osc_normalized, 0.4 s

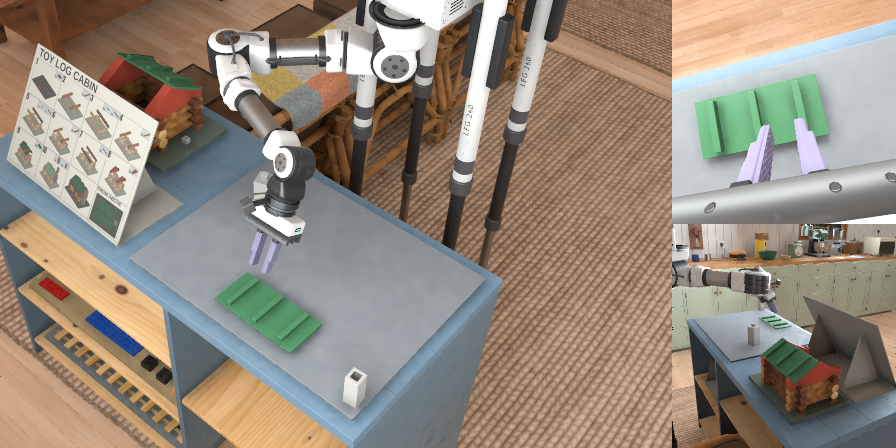R 735 61 104, 45 1 -89, 0 -100 -1, 24. Base. Camera 1571 875 1360, -57 -43 -70, -64 77 5

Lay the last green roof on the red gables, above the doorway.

[0.148, 0.251, -0.061, -0.004, -0.049, -0.003, 0.56, 0.000, 0.000, 0.000]
